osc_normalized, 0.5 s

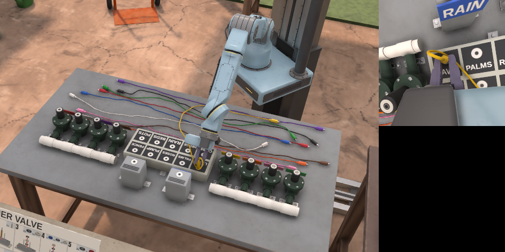R 651 448 73, 52 39 -76, 62 -78 2, 12. Base. Camera 1265 1303 1268, -39 -60 -69, -85 52 3

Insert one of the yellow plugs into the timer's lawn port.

[0.000, -0.001, -0.075, 0.005, -0.003, -0.001, 1.00, 0.000, 0.000, 0.000]
